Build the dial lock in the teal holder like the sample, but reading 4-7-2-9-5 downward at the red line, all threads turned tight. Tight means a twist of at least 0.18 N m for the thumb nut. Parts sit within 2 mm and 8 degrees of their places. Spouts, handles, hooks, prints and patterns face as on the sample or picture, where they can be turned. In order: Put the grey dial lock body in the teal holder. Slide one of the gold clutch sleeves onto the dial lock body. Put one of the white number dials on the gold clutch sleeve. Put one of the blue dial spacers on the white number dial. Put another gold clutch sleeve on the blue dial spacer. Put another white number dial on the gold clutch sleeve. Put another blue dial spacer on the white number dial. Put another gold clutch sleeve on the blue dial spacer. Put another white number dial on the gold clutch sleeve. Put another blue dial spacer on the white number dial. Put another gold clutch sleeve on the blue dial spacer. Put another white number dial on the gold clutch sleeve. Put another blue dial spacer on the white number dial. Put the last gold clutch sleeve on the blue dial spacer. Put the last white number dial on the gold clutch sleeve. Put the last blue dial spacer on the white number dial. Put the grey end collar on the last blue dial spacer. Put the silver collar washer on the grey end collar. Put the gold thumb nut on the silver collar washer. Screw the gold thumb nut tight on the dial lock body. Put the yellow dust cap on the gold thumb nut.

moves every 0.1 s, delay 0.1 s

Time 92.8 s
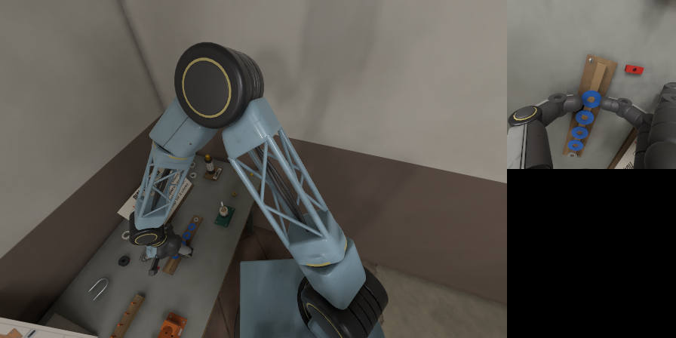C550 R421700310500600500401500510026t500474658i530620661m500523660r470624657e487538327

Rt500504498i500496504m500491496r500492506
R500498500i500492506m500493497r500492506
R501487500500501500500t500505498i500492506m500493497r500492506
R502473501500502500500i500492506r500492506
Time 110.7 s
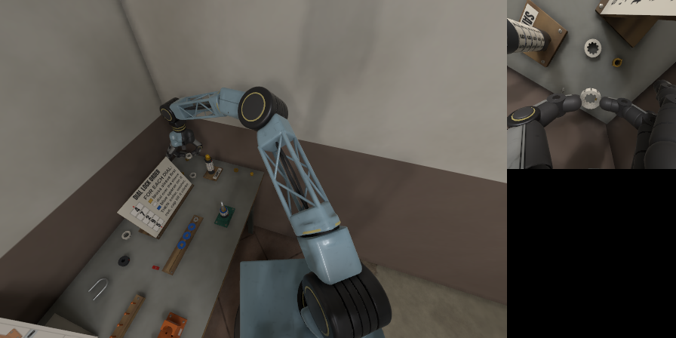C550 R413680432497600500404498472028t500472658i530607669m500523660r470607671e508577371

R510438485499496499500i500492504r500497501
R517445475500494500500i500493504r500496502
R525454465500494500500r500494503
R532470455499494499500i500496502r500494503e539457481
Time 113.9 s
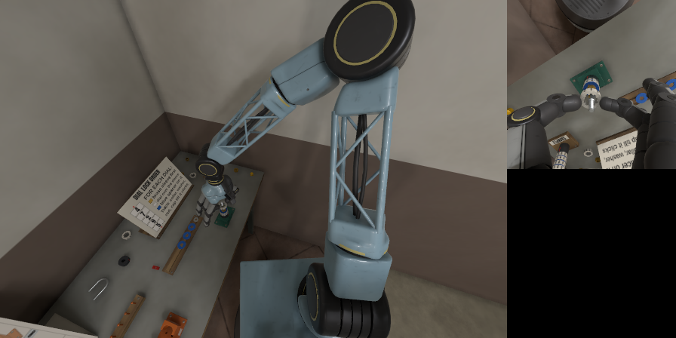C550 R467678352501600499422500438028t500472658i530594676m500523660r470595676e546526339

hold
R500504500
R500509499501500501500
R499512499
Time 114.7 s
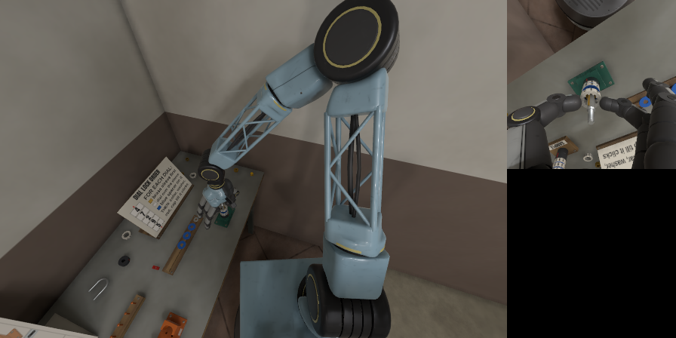C550 R467684352500600500422500438028t500472658i530594676m500523660r470595676e543528341

R501506500
R501505500500502500500
R500504500500504500500
hold
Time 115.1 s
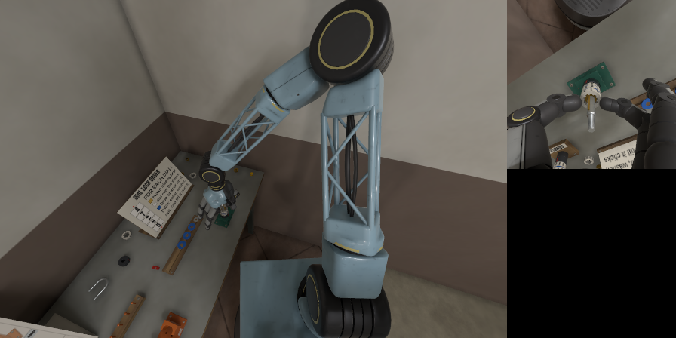C550 R467686352500600500421500439028t500472658i530594676m500523660r470595676e542529342

hold
R500500500501501500500
hold
R500500500500500500500
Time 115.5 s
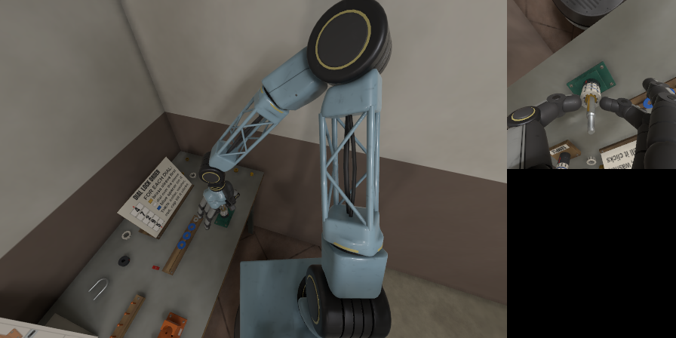C550 R467687352500600500419500441028t500472658i530594676m500523660r470595676e541529342

hold
hold
hold
Rt500504498m500494498r500499500
R500501500t500502499m500498499r500499500
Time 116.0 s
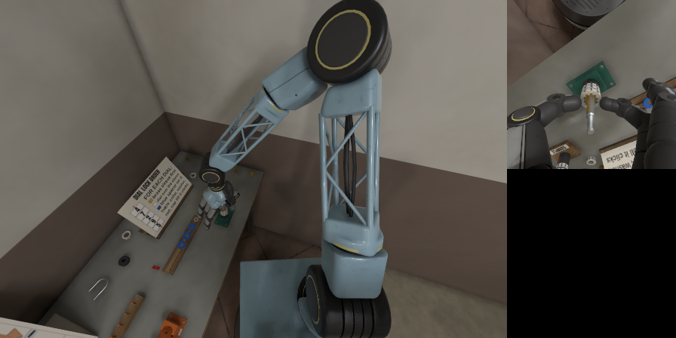C550 R467687352500600500419500441028t500472658i530594676m500523660r470595676e541529342

R500500500t500499500m500501500r500501500
R500497500r500501500
R501488500t500498500m500501500
R500477499t500497500i500510495m500504500r500509495
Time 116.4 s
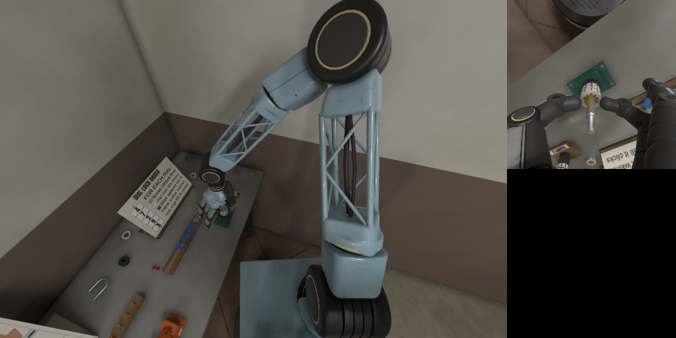C550 R467686352500600500419500441028t500472658i530594676m500523660r470596676e541529342

R500463499t500494500i500517491m500507500r500517491e520485480
R497454498t500496500i500517491r500520488e521482475
R484461487500503500500i500516490r500518488e504485477
R468474474499507499500i500514490m500502500r500512490e485491486
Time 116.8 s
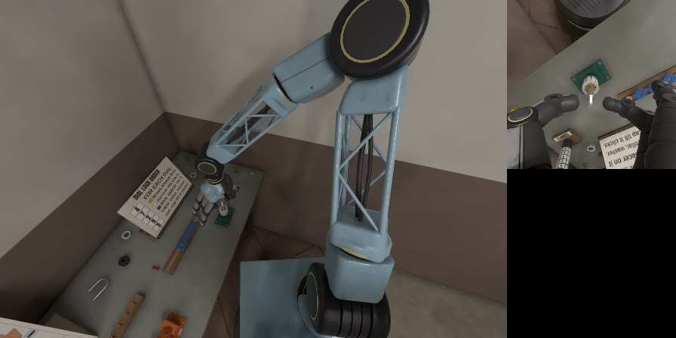C550 R466672352500600501419500441038t500468658i530608669m500529660r470610668e547523334

R457490466499509499500i500512491r500509493e472500498
R456499464499510500500i500508493r500505495e465504503
R459506466500510500500r500503497e461506503
R460509467500510500500i500501499
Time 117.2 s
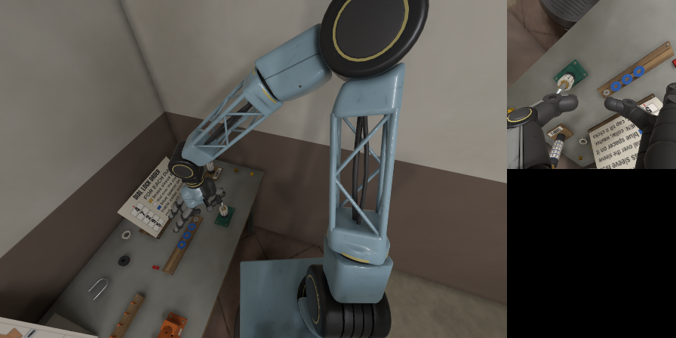C550 R451666340500600500413500451041t500467658i530624658m500531660r470624658e538521331

R463514469500510500500i500505496
R466520472500509501500i500505496r500503497
R468526473500509501500i500503497r500503497
R472534477500509501500r500503497
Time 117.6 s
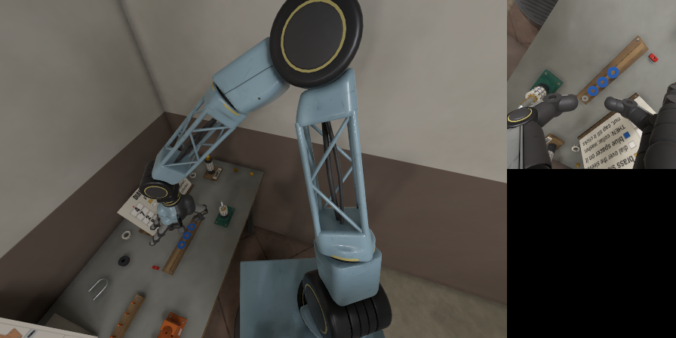C550 R435672328501600500407501464041t500467658i530624657m500531660r470619662e520525331

R478541481500509501500r500506494
R486542488500507501500i500503497e464522508
R493535494500505501500
R498525498500503501500
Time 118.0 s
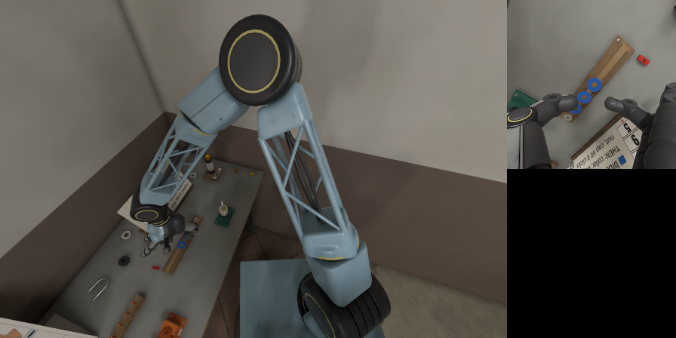C550 R426688320501600500403501476041t500467658i530622660m500531660r470618663e502533333

R500516499
R501508500
hold
R500500500500501500500
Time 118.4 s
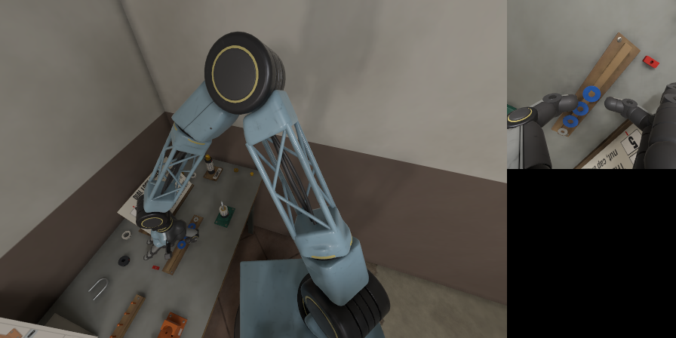C550 R425696319500600500402500478041t500467658i530622659m500531660r470619662e497537335

hold
R500500500500500500500
Rt500502500i500503497m500498500
R500503500t500501500m500499500
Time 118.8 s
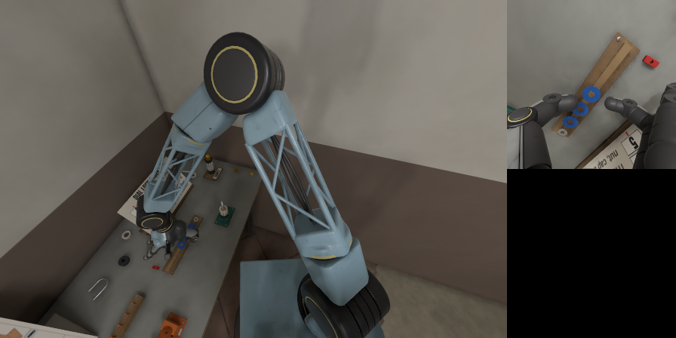C550 R425696319500600500402500479041t500467658i530622659m500531660r470619662e497537335

R499507500t500503499i500501499m500496499r500504496
R499509500t500503500i500503497m500498500r500506495
R500508500t500502499i500503497m500498499
R500506499t500500501m500499500
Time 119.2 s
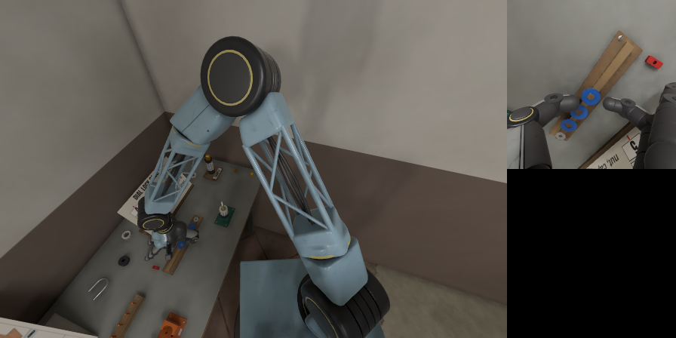C550 R425698319500600500402500479036t500469658i530621660m500528660r470620661e495539335

R500505499t500499500
Rt500501499i500502498m500496499r500499500
Rt500500499i500504496m500500501r500500499
Rt500502499i500503497m500497499r500499500
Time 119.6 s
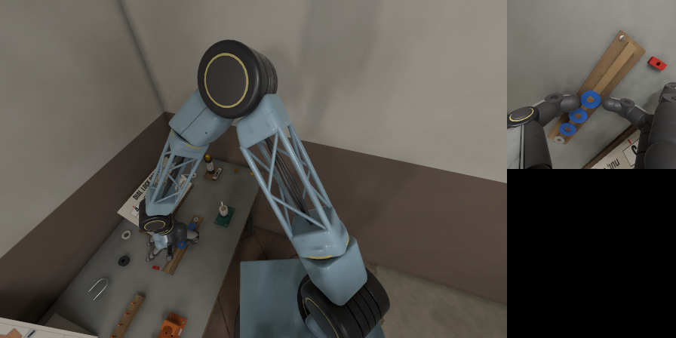C550 R425700319500600500402500479033t500470658i530620661m500526659r470623658e493540335

Rt500501501m500501501r500502498
Ri500505496m500499501
Rt500504501m500496501
Rt500505500
Rt500505500
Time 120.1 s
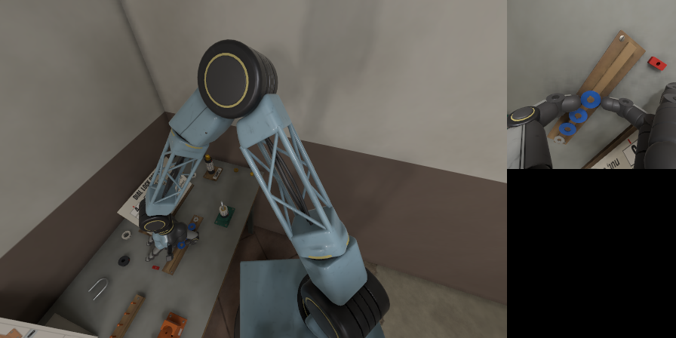C550 R425700319500600500402500479029t500472658i530622660m500524661r470624657e493540335

Rt500501499i500502498m500497498r500499501
Rt500502498i500499501m500495497r500497503
R500499500i500496503r500495504
R500490500500499500500i500495504m500495498r500493505
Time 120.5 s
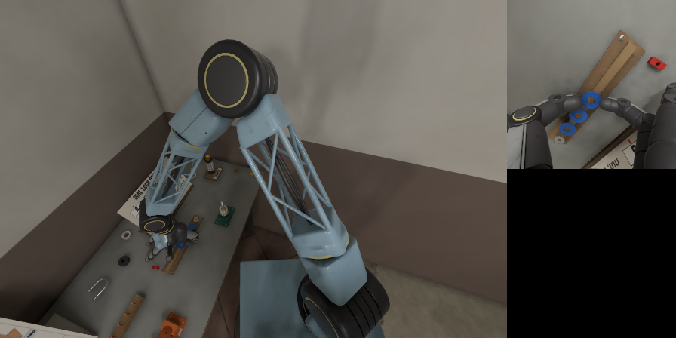C550 R425700319500600500402500479026t500474658i530622660m500522660r470623658e493540335

R501478501500497500500t500503499r500493506
R504463503500493500500i500494504r500495504
R507452506500488500500i500494504r500496504
R513450511500484500500i500494504r500493505e545479500
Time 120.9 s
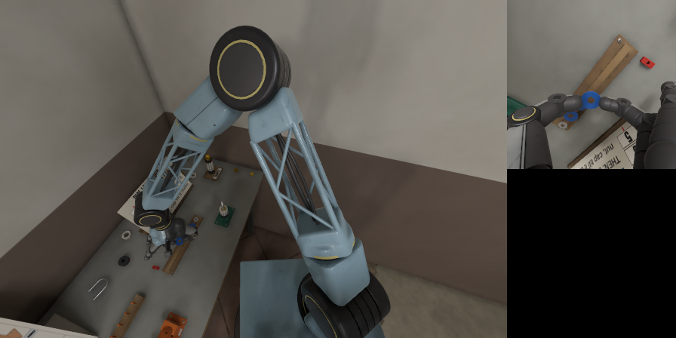C550 R426689320500600500404500472025t500473658i530615665m500522660r470616664e499535334

R519454516500482500500i500494504r500493505e547481500
R525461521499481499500e542477489
R529468525499480499500e535473476
R532474527500480499500e530473470
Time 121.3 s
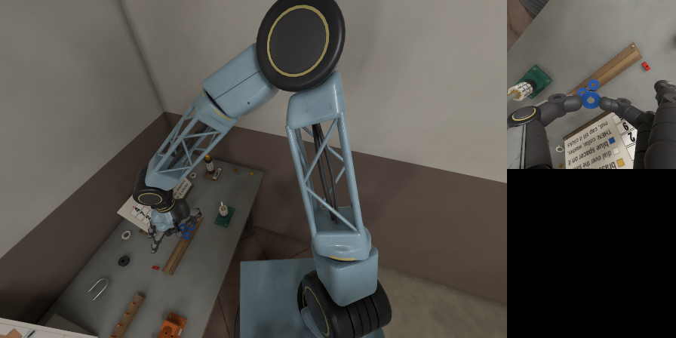C550 R434671326500600500415500448025t500473658i530609669m500522660r470609669e517526331

R536481531500480500500e526477470
R538486533500480500500e522480471
R540491535500480499500e518484474
R542494537500480499500e517488479
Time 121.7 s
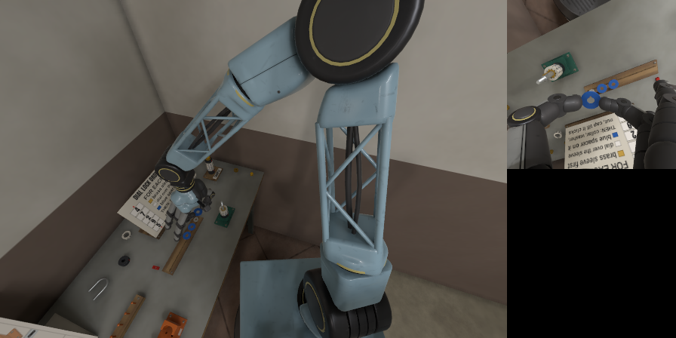C550 R449664339499600500433500426025t500473658i530608669m500522660r470609669e529516319

R540499533500483499500i500499501m500496499r500498501e517494491
R533504527501488500500
R522508519501492500500
R511510511500495499500
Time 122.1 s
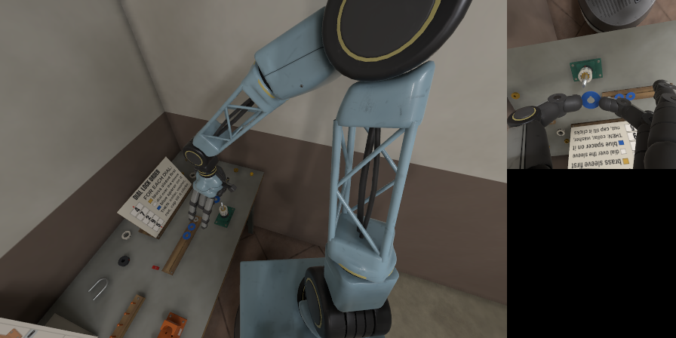C550 R464664351499600500451500413025t500474658i530608670m500522660r470607670e536513315

R505508504500497499500
hold
Rr500499500
Ri500499500r500499501
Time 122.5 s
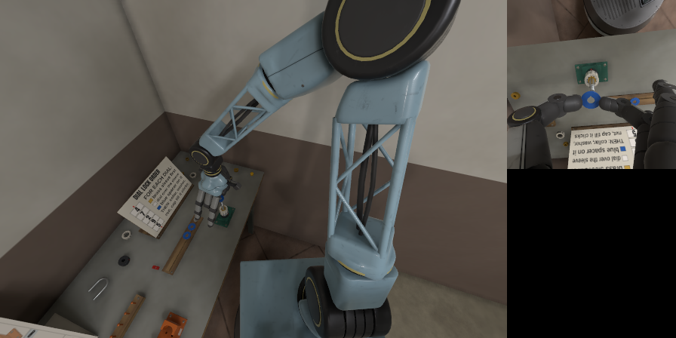C550 R466667353500600500454500411025t500474658i530607670m500522660r470606670e537514318

Rr500499501
R502503499501499500500i500498501r500499501
R504507497501497499500i500498501r500498501
R504512496501496499500
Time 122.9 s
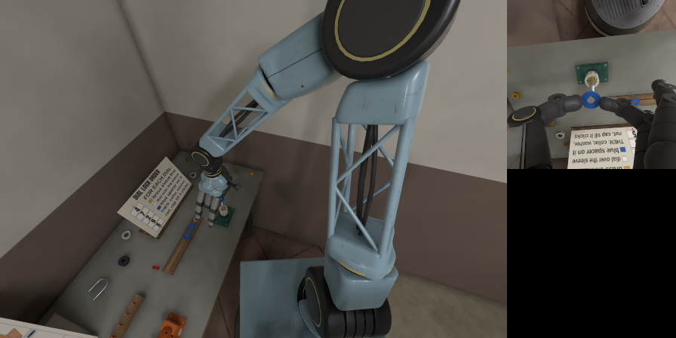C550 R467667353500600501455501411025t500474658i530606671m500522660r470605671e537514317

R502514498
R501515500
R500515501
R500515500
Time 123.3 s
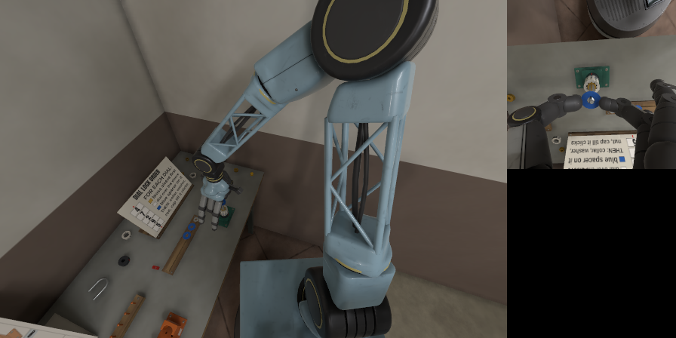C550 R467673352501600501457501410025t500474658i530604671m500522660r470604672e535516320

R500515500
R500516500
R500519499t500503499i500499501m500495498r500499500
R501518500
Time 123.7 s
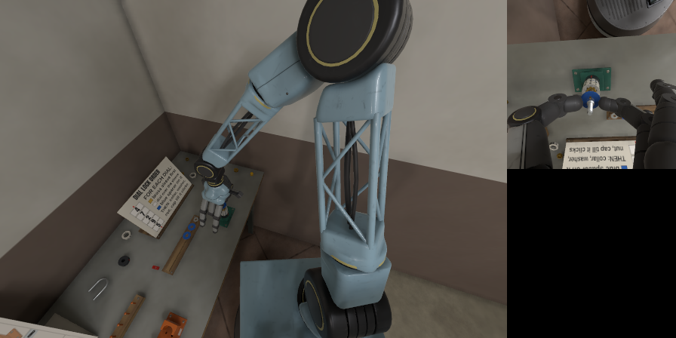C550 R467680352501600501457501410024t500474658i530604671m500521660r470604672e532518325

R500514500i500498501r500499501
R500508500i500497501r500499501
R500503500i500498501
Rr500499500
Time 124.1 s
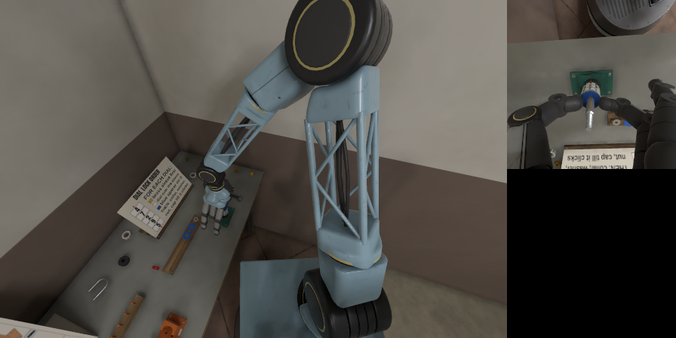C550 R467685352501600501457501409024t500474658i530601673m500521660r470603673e529521329

Ri500502499m500496499r500501499
Rt500502499i500503499r500502499
R500500500t500501499i500501499m500498499r500501500
R500501500t500499500i500499501m500500499r500499501
Rm500501500
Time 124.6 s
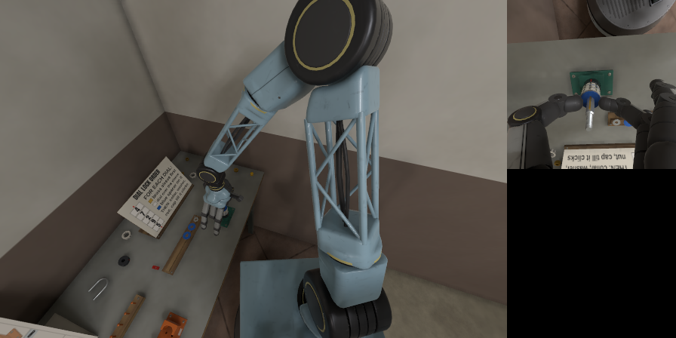C550 R467685352501600501457501410024t500475658i530604672m500521660r470604672e529521329

R500499500
R501491500t500498500i500499500m500501500
R501480500t500497500m500502500
R500464500500503500500t500497500m500504500
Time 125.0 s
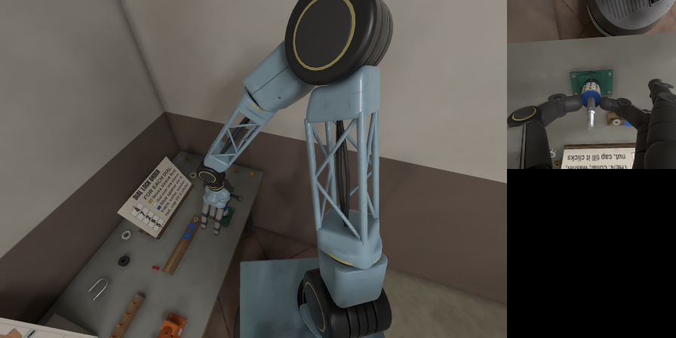C550 R467684352501600501458501409026t500474658i530602673m500523660r470602673e530521328

R500450500500506500500i500507496r500506496
R497441503500519501500i500514491r500514491
R494438506499536502500i500518488r500516489
R487442512499546502500i500515490r500515489
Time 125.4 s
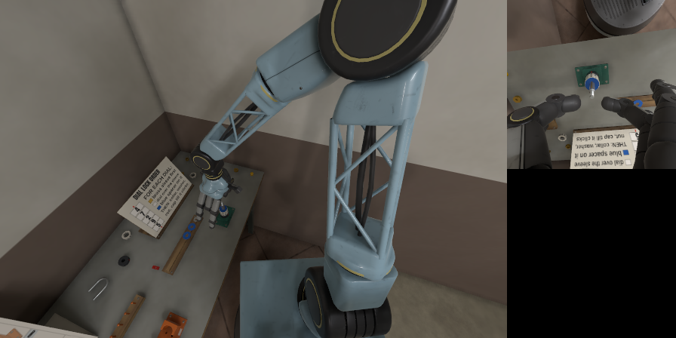C550 R467666353500600502447502415032t500471658i530607670m500526660r470607670e537512314

R482451516500548502500i500511492r500510492
R479461520500548502500i500506495r500507495
R478471522501546502500r500504497
R477477523501543501500i500501499
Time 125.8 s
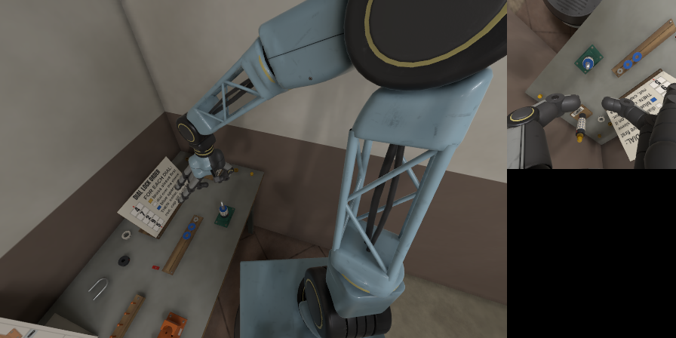C550 R461645359498600502406499467033t500471658i530624658m500526660r470623658e537507301

R476483523501541501500i500503497
R475487523502540501500
R475491523502540501500
R475493522502540501500
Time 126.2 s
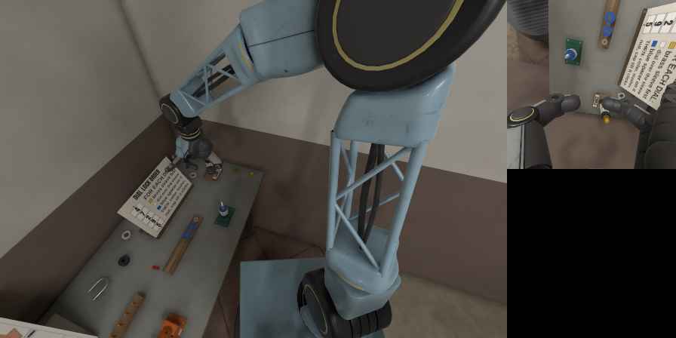C550 R451637369499600505404498526033t500471658i530622659m500526660r470624657e531509304

R476495523502540500500
R476496523503540500500
R475498523503541500500
R475500523503542499500
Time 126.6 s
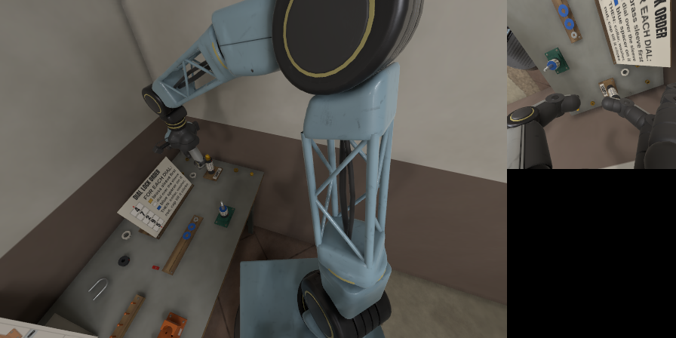C550 R441634378503600507434496575033t500471658i530622659m500526660r470624657e521514311

R474501524502543499500
R473503525502544499500
R472504526502545499500
R472506527502546498500
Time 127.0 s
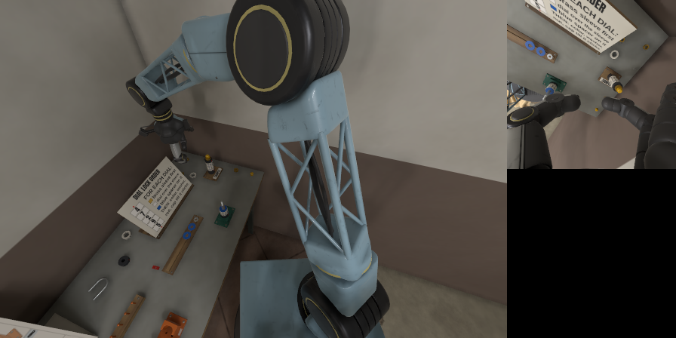C550 R430635388509599506490495599033t500471658i530622659m500526660r470624657e508521318

R471509527501547498500
R471513527501547498500
R471517528501548498500
R473523528500549498500e464547527
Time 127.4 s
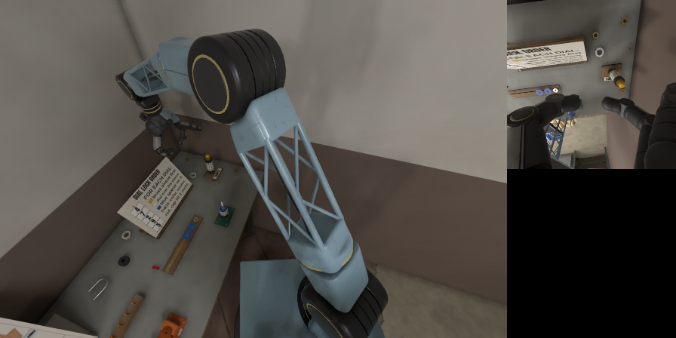C550 R419638400515599500554492584033t500471658i530622659m500526660r470624657e491535327

R474529527500549498500e468550528
R478536524499549498500
R480543520499549498500
R485551516499548499500
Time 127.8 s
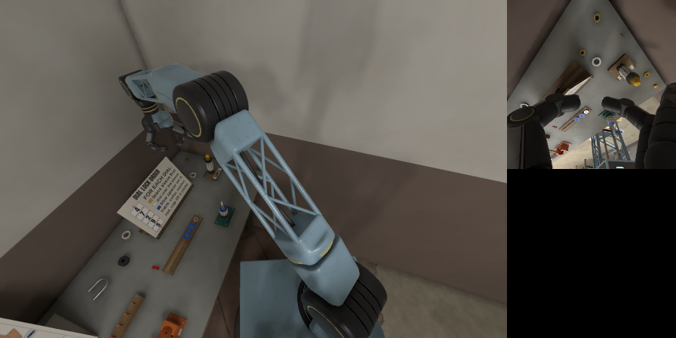C550 R408649410515598488595489528033t500471658i530622659m500526660r470624657e477555338

R491559512499546500500
R497563507499537500500
R500564503499520500500
R500559501
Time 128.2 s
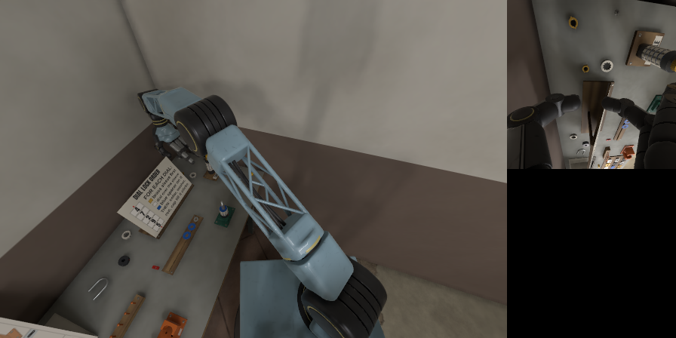C550 R403673415506598480593487466033t500471658i530622659m500526660r470624657e471571345

R501549500
R501536500501499501500
R501524500
R500514500
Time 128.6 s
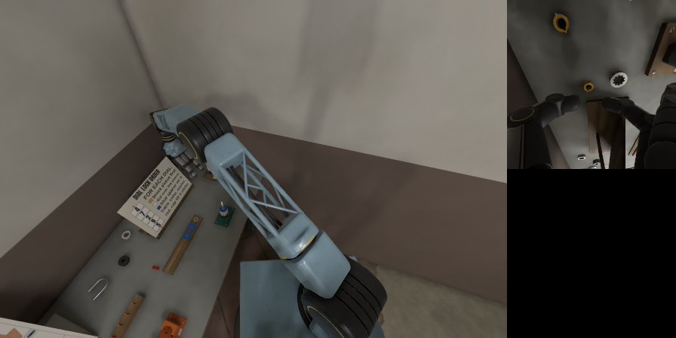C550 R403694415505598479591487462033t500471658i530622659m500526660r470624657e468581348

hold
hold
hold
hold
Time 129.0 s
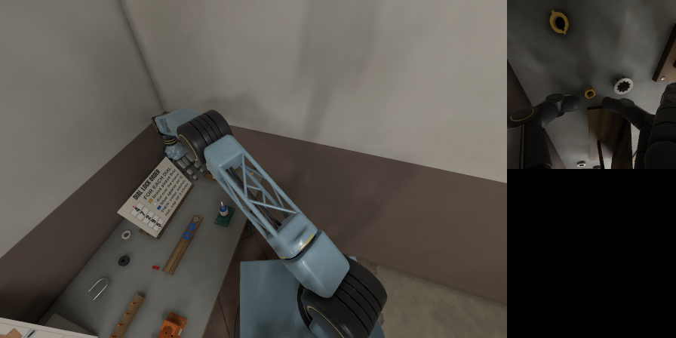C550 R403698415505598479592487462033t500471658i530622659m500526660r470624657e468582349

R501504500t500502500i500503498m500498500
R501508499t500505500m500495500
R501510499m500495500
R500508500t500504500m500495500
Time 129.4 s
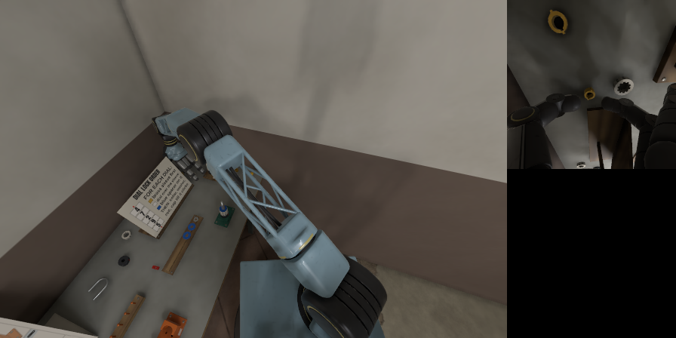C550 R403699415505598479592487462030t500472658i530623658m500525660r470624657e468583349

R500506500t500503500
R500505500t500503500
Rt500500499i500499501m500497498
Rt500499500i500501500m500499500
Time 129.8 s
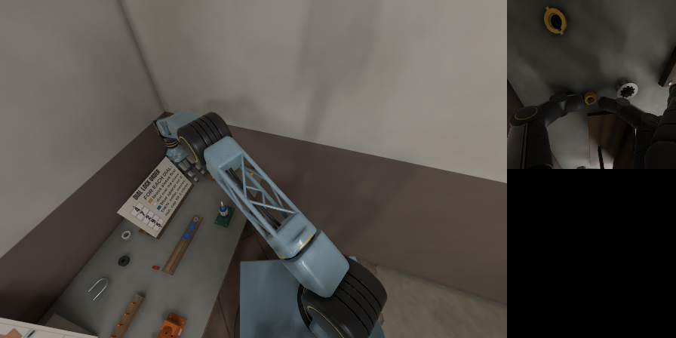C550 R403702415505598479592487462021t500476658i530625657m500520660r470624657e467584349

Rt500499500m500499500
Rt500502501m500501501
Rt500502500i500499501m500499500
Rt500505500m500495500
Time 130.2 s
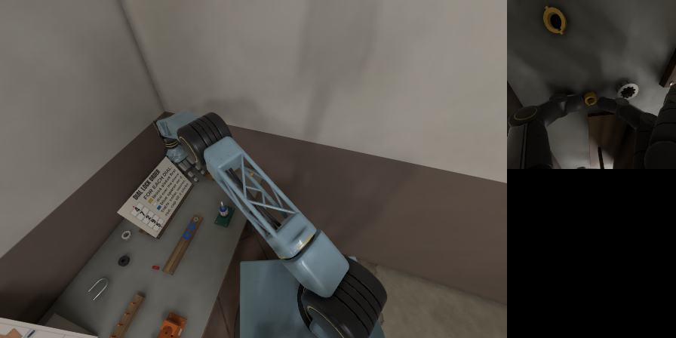C550 R403702415505598479592487462020t500476658i530625657m500519660r470624657e467585349

Rt500505500
Rt500505500m500495500
Rt500504500m500499500
Rt500500499m500497498
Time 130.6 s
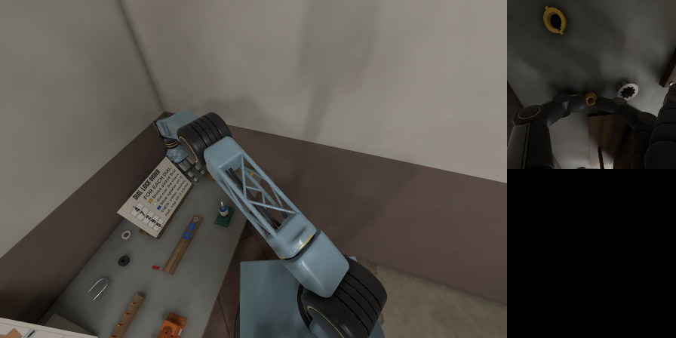C550 R403702415505598479592487462013t500480658i530624657m500516661r470624657e467584349

Rt500501498i500497503m500494496r500497502
Rt500503497i500492506m500491495r500492506
R501498500i500491508r500492507
R501488500i500492506r500492506
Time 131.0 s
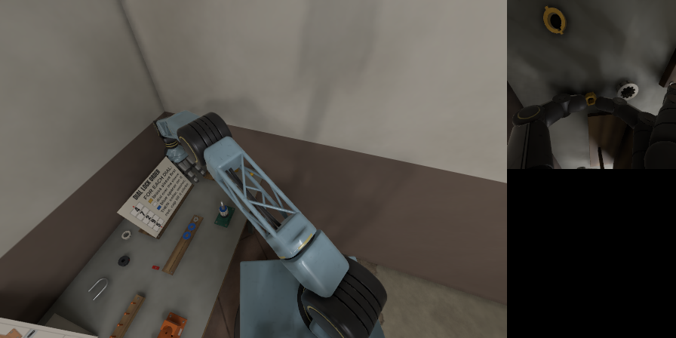C550 R403702415505598479592487462013t500480658i530621660m500516660r470621660e467584349

R500475500i500492506r500492506
R500458500i500492506r500491506
R500447500500499500500i500492505
R501439499500495500500i500492505r500501499e511471493
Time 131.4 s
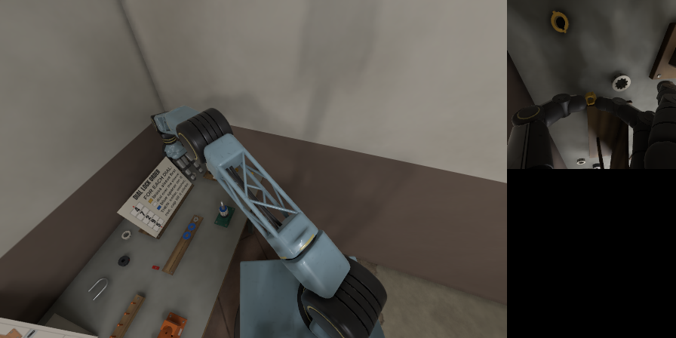C550 R403693415505598480592488462013t500480658i530611668m500515660r470607671e468579348

R502437497500490500500i500495503
R506436494500483500500i500495503
R511438489501478500500
R519445481501475500500
